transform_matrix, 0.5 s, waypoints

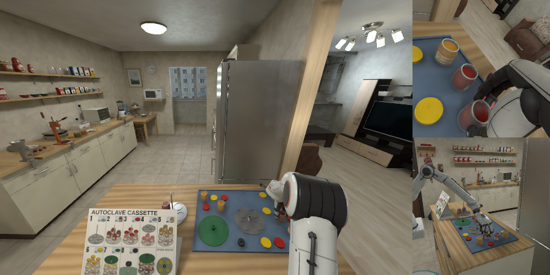R 649 -310 66, 0 0 -100, 42 -91 0, 45, tips 22 34 176, 34 101 178, 9 100 178, -14 57 90, -30 56 81. Base. Camera 36 155 819, 93 0 -37, 0 -100 0
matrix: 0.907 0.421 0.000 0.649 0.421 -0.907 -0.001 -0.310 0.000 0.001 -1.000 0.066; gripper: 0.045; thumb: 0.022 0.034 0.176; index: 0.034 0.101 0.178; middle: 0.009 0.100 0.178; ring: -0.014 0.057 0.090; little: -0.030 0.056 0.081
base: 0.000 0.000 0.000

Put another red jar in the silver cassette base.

matrix: 0.782 0.624 0.002 0.662 0.624 -0.782 -0.004 -0.225 -0.001 0.004 -1.000 0.121; gripper: 0.030; thumb: 0.023 0.058 0.170; index: 0.033 0.088 0.176; middle: 0.009 0.086 0.174; ring: -0.014 0.059 0.084; little: -0.030 0.058 0.076
